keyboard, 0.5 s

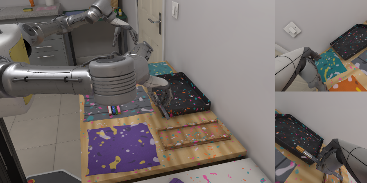R 74 539 853, 10 99 2, 97 -10 22, 8, tips 16 36 134, 26 60 135, 7 61 135, -12 61 132. L -88 420 1285, 0 100 0, -97 0 -22, 104, tips 9 10 133, 25 -112 135, 7 -113 135, -11 -113 131. Base. Camera 1427, -2 49 87, 100 4 0

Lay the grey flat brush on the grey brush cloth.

R> a78 f1 w42 k1 q1 j2 x8 ring 0 -1 -1
